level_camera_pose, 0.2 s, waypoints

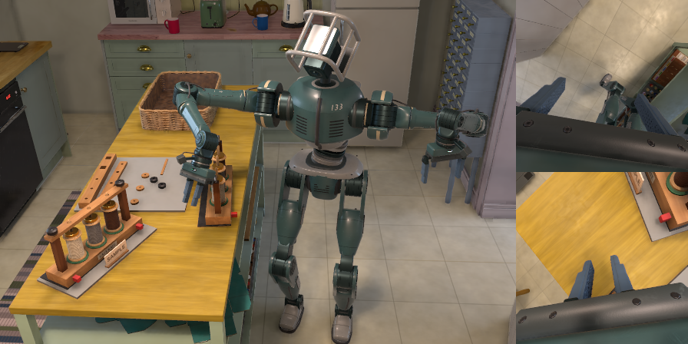R -254 1029 1522, -30 85 -43, -81 1 58, 28. L 577 961 1530, 1 100 -1, -98 1 -21, 110. Base. Camera 1179, -1 52 86, 100 3 0
R436757630470585457419501558028 L644740633501600499402501479110 B500500500

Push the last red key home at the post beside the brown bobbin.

R425758637476585454411500547023
